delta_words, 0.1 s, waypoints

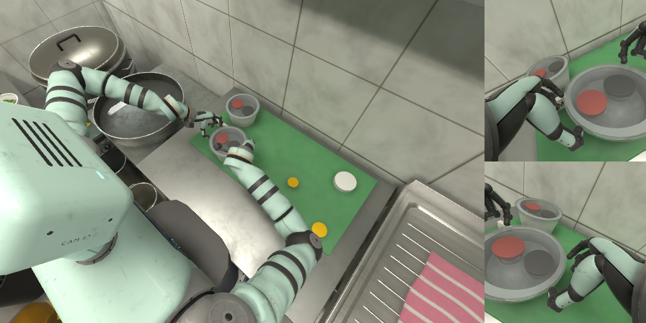R -22 714 447, -30 91 29, 67 -1 74, 39, tips 12 4 97, 12 75 97, 5 36 63. L -129 714 543, 32 91 -27, -66 1 -75, 41, tips 13 -3 97, 13 -75 98, 5 -37 63. Base. Camera 803, -2 87 49, 100 3 0

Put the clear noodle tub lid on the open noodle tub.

R left 2 away 1 tipaway 0 close 3t503500500i502496500m500500500 L right 2 down 1 near 2 tipaway 0 close 15t502497499i502505500m500500498 B501500501
